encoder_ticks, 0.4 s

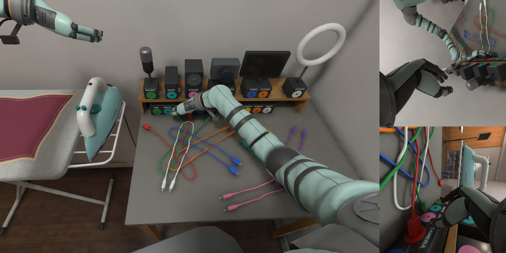R joints 37 26 -15 71 91 -65 -87, 613 -166 53, 65 11 -75, -9 99 7, 30, tips 13 10 105, 13 70 106, 5 36 62. L joints 84 32 -32 46 147 -100 -101, 637 47 380, 53 -66 -53, 78 63 0, 20, tips 13 -23 105, 18 -55 105, 4 -56 105. Torso joints 266. Base. Head -19 46. Camera 122 -26 606, 57 -22 -79, -32 -95 3
2468,2342,1882,2857,3082,1309,1061,30,13,10,105,13,70,106,5,36,62,3003,2411,1686,2576,3722,907,897,20,13,-23,105,18,-55,105,4,-56,105,266,0,0,2048,1832,2577

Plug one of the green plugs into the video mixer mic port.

2466,2329,1885,2828,3086,1322,1012,16,13,21,104,13,56,105,5,36,62,3002,2411,1686,2576,3722,907,897,20,13,-23,105,18,-56,106,4,-56,105,266,0,0,2048,1832,2577
